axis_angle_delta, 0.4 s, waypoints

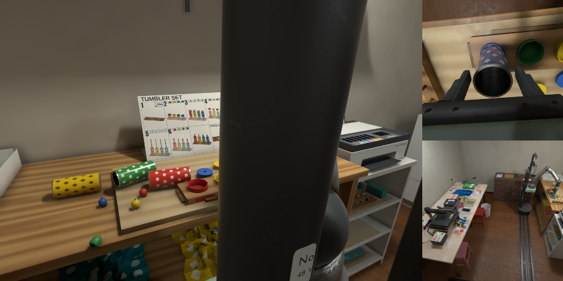R 456 -302 148, 2 0 -100, 0 100 0, 75. Base. Camera -148 221 419, 86 -40 -33, -42 -91 1

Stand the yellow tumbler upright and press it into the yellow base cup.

position: 0.7 2.2 4.2; rotation: 0.00 -0.02 -1.00 3.9
base: 0.0 0.0 0.0
